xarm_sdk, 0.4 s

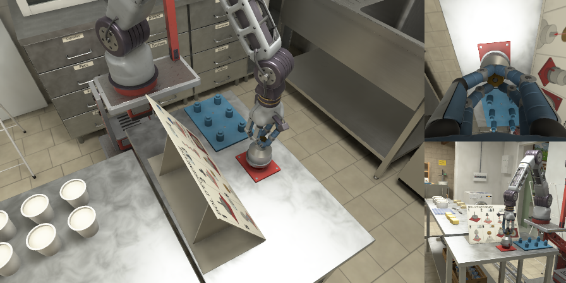R 694 235 985, 1 0 -100, -5 -100 0, 0, tips 19 -7 145, 18 6 146, -18 12 146, -18 -11 146. Base. Camera 1151 -187 1657, -58 32 -75, 49 87 -1
arm.set_servo_cartesian([694.0, 235.3, 984.7, -179.8, -0.3, -2.9])
arm.set_gripper_position(0)
arm.move_thumb(19.0, -6.9, 145.2)
arm.move_index(18.4, 5.7, 145.6)
arm.move_middle(-18.4, 11.9, 146.4)
arm.move_ring(-18.4, -10.6, 146.2)
base.move(0.0, 0.0, 0.0)

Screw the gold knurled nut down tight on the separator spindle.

arm.set_servo_cartesian([693.5, 234.5, 985.7, -179.8, -0.4, -11.4])
arm.move_thumb(18.4, 0.0, 142.4)
arm.move_index(18.4, -6.0, 139.4)
arm.move_middle(-18.4, -3.6, 139.7)
arm.move_ring(-18.4, 4.0, 139.6)
base.move(-0.1, -0.1, 0.0)
